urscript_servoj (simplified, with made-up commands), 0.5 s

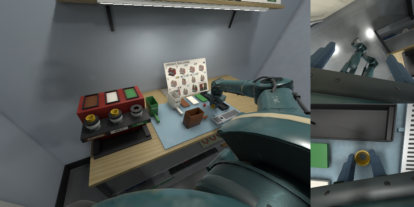R joints 81 78 -111 52 -93 56 67, 367 -754 34, 2 -35 -94, -100 -7 0, 31. L joints 148 78 -117 109 -69 114 -108, 340 400 350, 0 -1 -100, 64 -76 1, 110. Torso joints 389. Base. Head -34 38. Camera 101 -48 530, 65 -44 -62, -56 -83 0
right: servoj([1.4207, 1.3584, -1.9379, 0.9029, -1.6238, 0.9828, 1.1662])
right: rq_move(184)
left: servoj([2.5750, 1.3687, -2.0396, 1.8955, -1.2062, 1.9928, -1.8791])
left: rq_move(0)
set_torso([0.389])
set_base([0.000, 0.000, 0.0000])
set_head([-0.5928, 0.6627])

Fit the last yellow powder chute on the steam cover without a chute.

right: servoj([1.5159, 1.4117, -1.8925, 0.9666, -1.7060, 1.0941, 1.1627])
right: rq_move(255)
set_base([0.000, 0.000, -0.0001])
set_head([-0.5908, 0.6622])
